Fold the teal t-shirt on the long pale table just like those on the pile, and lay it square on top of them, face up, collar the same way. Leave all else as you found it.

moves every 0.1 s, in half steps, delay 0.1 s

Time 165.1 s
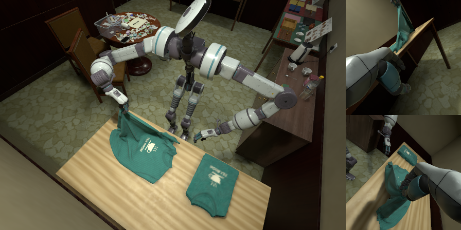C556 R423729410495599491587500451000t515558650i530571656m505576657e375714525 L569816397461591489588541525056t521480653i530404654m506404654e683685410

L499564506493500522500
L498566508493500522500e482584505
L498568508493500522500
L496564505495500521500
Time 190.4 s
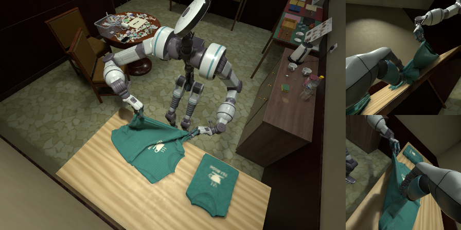C556 R445749415495600491587500451000t515558650i530571656m505576657e379724528 L548792393422556472553583519000t519445652i531429656m503438653e652761508

L535478512i497533485
L536478514
L537478516
L537478516
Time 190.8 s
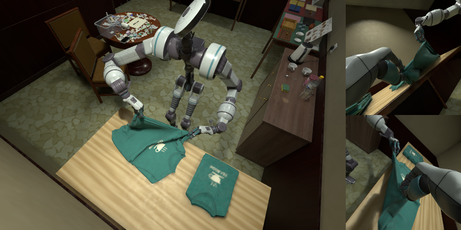C556 R445749415495600492587500451000t515558650i530571656m505576657e379724528 L550791393422556472553583519000t519444652i532427657m503438654e652760510

L536480514
L535480512t506467483i497535484m504513493
L538478513
L539476515e501488523
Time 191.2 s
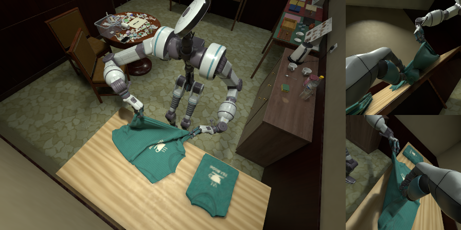C556 R445749415495600491587500451000t515558650i530571656m505576657e379724528 L551791394422556472553583519000t520443651i532427657m504437655e653759511

L540476516e500488524
L540476516t504467482e501486523
L542476515496500505500i497537484m500515491e506484520
L545476516e507484522
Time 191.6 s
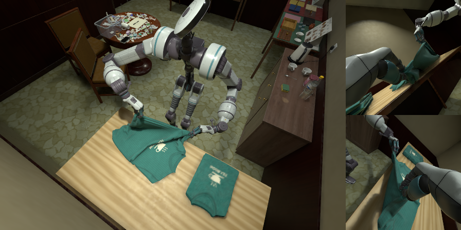C556 R445749415495600492587500451000t515558650i530571656m505576657e379724528 L551790394422556472553583519000t523443652i531425658m507436656e652759512

L546476517
L537478516
L536478514t503467482m501509495
L536480514
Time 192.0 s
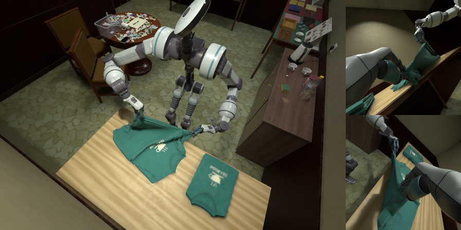C556 R445749415495600491587500451000t515558650i530571656m505576657e379724528 L554789395422555471552583519000t524442651i531423658m506443652e653758513

L536480514i497540483
L538478513
L539478515
L539478515
